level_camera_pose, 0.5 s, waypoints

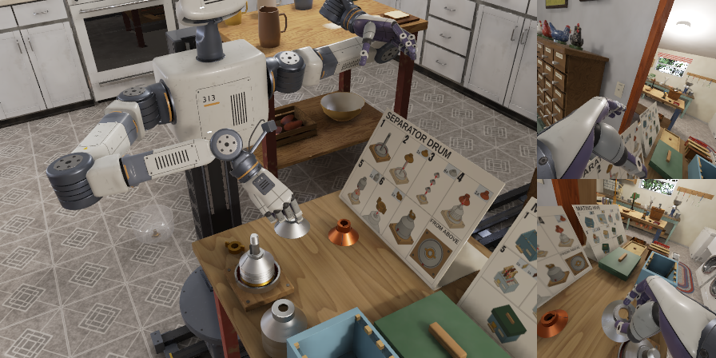R 16 712 859, 33 92 21, 58 -2 -82, 19, tips 15 23 125, 16 69 125, 7 45 64, -10 43 56, -22 41 52. L 263 449 1124, 3 53 -85, -96 24 12, 96, tips 15 12 123, 21 -106 124, 4 -106 125, -13 -107 122, -28 -104 102. Camera 913, -3 58 82, 100 5 0
R504678465533592521558498418019t500500500i500500500m500500500r500500500l500500500 L566612531503553415404524512096t500500500i500500500m500500500r500500500l500500500

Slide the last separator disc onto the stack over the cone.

R484676460524592532582498443004t501509499i501492498l501500501 L566612531503553415404524511096
